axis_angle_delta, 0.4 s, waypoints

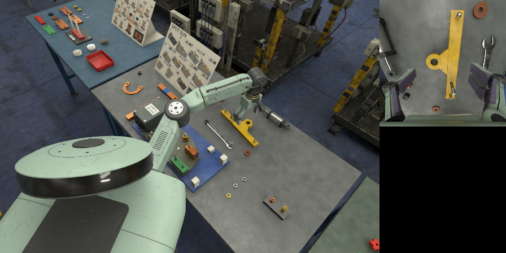R 797 -310 80, 0 0 -100, -77 64 0, 110. Base. Camera -41 -262 1005, 59 17 -79, 28 -96 0

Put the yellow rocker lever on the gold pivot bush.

position: -0.1 -0.2 -6.6; rotation: -0.10 -0.03 -0.99 1.3
base: 0.0 0.0 0.0
